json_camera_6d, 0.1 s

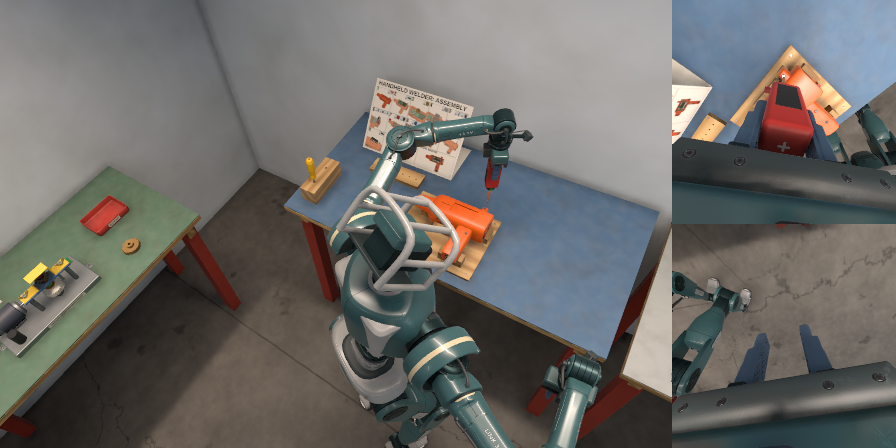R 578 454 1223, 12 59 80, 84 37 -40, 38. L 515 -173 1535, 12 59 80, -10 81 -58, 42. Base. Camera 1471, -12 -59 -80
{"right": {"position": [0.578, 0.454, 1.223], "rotation": [0.528, -0.718, 0.453, 0.841, 0.368, -0.397], "gripper": 0.038}, "left": {"position": [0.515, -0.173, 1.535], "rotation": [0.987, 0.004, -0.158, -0.097, 0.805, -0.585], "gripper": 0.042}, "base": [0.000, 0.000, 0.000]}

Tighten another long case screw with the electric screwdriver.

{"right": {"position": [0.578, 0.454, 1.223], "rotation": [0.528, -0.719, 0.453, 0.841, 0.368, -0.396], "gripper": 0.038}, "left": {"position": [0.513, -0.171, 1.539], "rotation": [0.989, 0.011, -0.148, -0.097, 0.807, -0.583], "gripper": 0.032}, "base": [0.000, 0.000, 0.000]}
